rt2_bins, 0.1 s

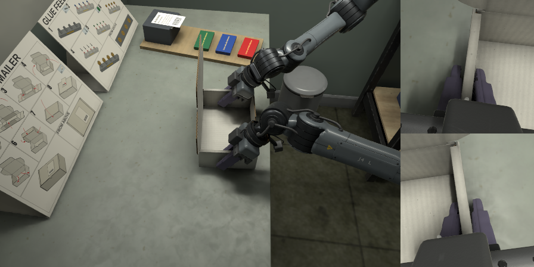R 592 -123 29, 58 -13 -80, -8 -99 10, 16. L 612 121 31, 60 4 -80, -11 -99 -13, 18. Base. Camera 689 629 791, -2 -63 -78, -100 3 0

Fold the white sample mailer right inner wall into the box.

0 128 128 128 128 128 128 170 128 128 128 128 128 128 218 128 128 128
